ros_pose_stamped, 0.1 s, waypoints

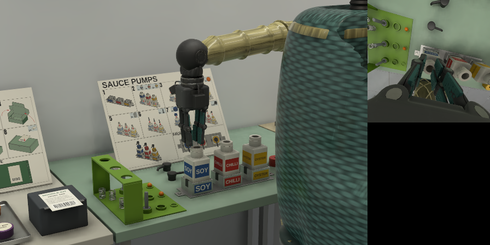R 549 102 159, 0 0 -100, -6 -100 0, 22. Camera -858 918 660, 84 -47 -27, -49 -87 -1
pose: {position: {x: 0.5488, y: 0.1023, z: 0.1592}, orientation: {x: 1.000, y: -0.031, z: 0.000, w: 0.001}}
gripper: {position: 0.0223}

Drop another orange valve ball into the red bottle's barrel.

pose: {position: {x: 0.5511, y: 0.1469, z: 0.1692}, orientation: {x: 0.961, y: -0.277, z: 0.006, w: 0.012}}
gripper: {position: 0.0253}
